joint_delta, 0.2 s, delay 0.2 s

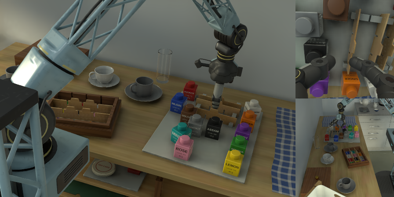R joints 34 41 7 93 -2 42 -33, 722 -340 130, 10 2 -99, 99 11 10, 24, tips 0 -29 176, 30 124 158, 0 18 178, -30 125 157. Torso joints 582. Base. Camera -494 -529 849, 79 31 -53, 40 -91 7

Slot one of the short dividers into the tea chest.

R476518488481512479553492t500506500i500501499m500499500r500500500 B500500500
